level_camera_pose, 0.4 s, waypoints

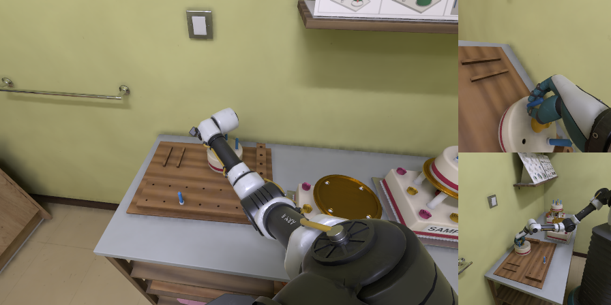R -69 605 682, -1 100 9, -39 -8 92, 10, tips 15 33 124, 24 56 125, 6 60 125, -10 43 56, -22 42 51. Base. Head -41 44. Camera 717, 0 70 72, 100 0 0
R483651421499600509461492592010t500500500i500500500m500500500r500500500l500500500 B500500500 E500500

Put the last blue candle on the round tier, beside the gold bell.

R483650420499600508461492592025t500494500i501511501m500506500r500498507l501498506 B500499500
